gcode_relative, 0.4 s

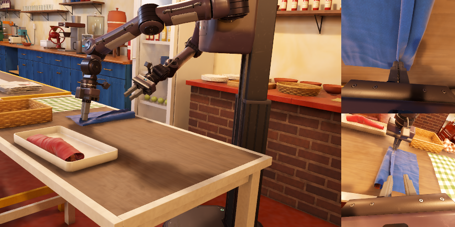R 437 -90 90, 71 52 -49, 69 -67 29, 26. L 613 77 25, 11 19 -97, -63 77 8, 2. Base. Camera 405 1418 362, -10 -97 -22, -99 9 5

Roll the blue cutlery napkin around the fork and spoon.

T1 G91 G1 X-3.8 Y4.8 Z-0.7 A-8.1 B-13.2 C6.4 S29.9
T2 G91 G1 X0.0 Y0.0 Z0.0 A0.0 B0.0 C0.0 S2.9
